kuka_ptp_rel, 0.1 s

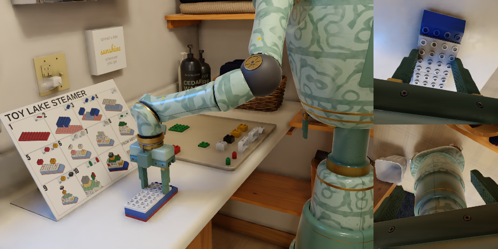R joints -1 2 -43 96 38 -114 80, 250 -35 15, 0 0 -100, 0 -100 0, 110. L joints -50 15 59 89 77 -88 -70, -76 591 44, 0 0 -100, -58 -81 0, 57. Torso joints 527. Base. Camera -943 589 522, 94 -10 -34, -12 -99 -5

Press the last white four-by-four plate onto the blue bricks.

L: PTP_REL {A1 0.03, A2 0.09, A3 -0.08, A4 -0.04, A5 -0.08, A6 -0.08, A7 0.13}
L: GRIP(46.6)
